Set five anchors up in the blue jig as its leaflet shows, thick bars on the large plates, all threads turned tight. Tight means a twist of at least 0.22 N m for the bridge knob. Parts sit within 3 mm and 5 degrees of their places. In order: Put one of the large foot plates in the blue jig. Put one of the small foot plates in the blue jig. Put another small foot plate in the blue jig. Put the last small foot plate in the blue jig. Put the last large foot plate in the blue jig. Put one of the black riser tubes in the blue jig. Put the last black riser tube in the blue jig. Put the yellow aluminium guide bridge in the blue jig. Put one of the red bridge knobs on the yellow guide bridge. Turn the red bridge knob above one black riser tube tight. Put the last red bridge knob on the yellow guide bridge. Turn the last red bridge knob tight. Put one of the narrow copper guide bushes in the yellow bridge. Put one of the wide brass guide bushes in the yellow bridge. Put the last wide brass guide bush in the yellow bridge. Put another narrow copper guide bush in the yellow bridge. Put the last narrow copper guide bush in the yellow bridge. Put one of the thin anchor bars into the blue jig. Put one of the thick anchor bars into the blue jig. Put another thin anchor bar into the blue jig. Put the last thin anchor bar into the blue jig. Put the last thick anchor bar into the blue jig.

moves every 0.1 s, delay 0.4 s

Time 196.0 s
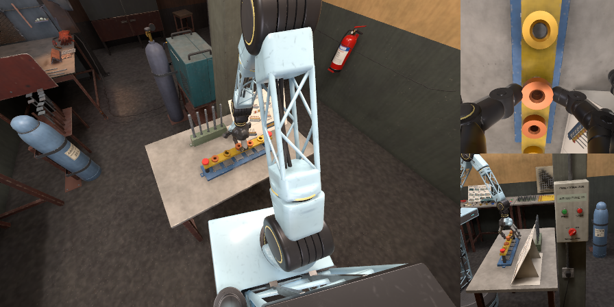C555 R515692400500600500453500588034t500470675i530598675m500527677r470599675e522523343

R500506499
hold
hold
Rt500520493i500499500m500469488r500499500
R500501499t500507498m500489497
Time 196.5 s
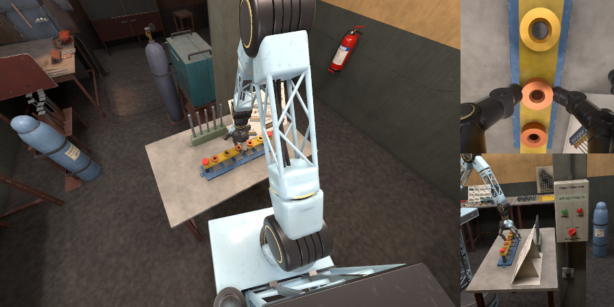C555 R515696401500600500453500589034t500470675i530598675m500527677r470599675e522525346

Rt500499500i500501500m500500501r500501500
R500499500i500501500m500501500r500501500
R500489500t500499500
R498478501
R491466505t500498500m500502500
R484457510t500493500i500509495m500507500r500508495
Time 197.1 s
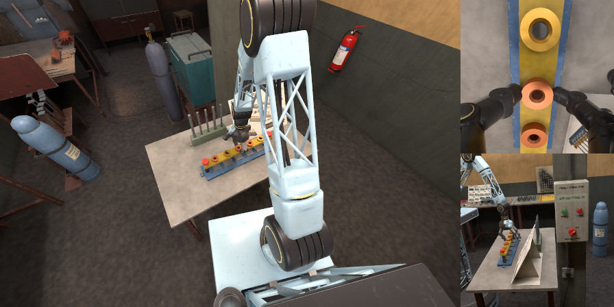C555 R515696401500600501453499589036t500469675i530597675m500528678r470599675e522525346

R477453515500500500500i500514491r500514491
R473453517501500501500i500515491m500506500r500515491
R468456520501500501500i500514490r500515489
R464460523i500513490r500513490
R459466526501500500500i500506495
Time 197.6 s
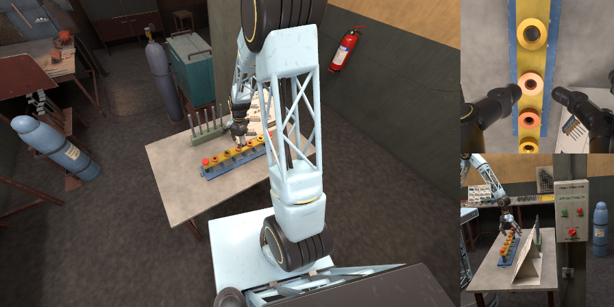C555 R511683403500600501454499589041t500466675i530599675m500531678r470600674e522519337

R456472528501500501500i500510492r500506495
R454478529501500501500
R453483530501500501500i500505496
R452487530502500501500i500502498r500501499
R452490530
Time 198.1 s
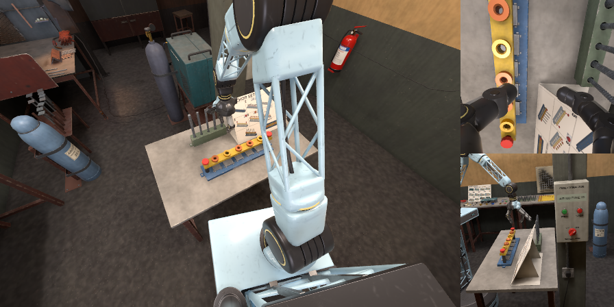C555 R493660414499600503454497589052t500461675i530618663m500537678r470622659e518515329

R456496528
R462503524501499501500e477521516
R474509517
R485511509501500501500
R495508504
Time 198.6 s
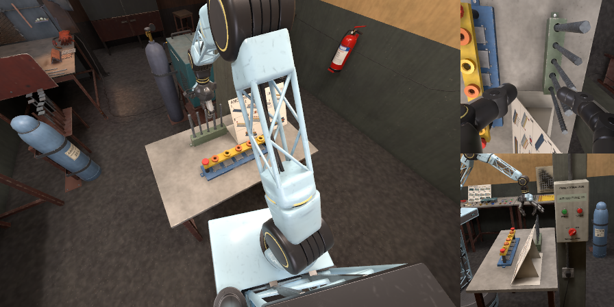C555 R468650431498600504454495588052t500461675i530624657m500537678r470624657e507522336

hold
hold
hold
R500505500t500501500m500499500
R500511500t500505500m500496500
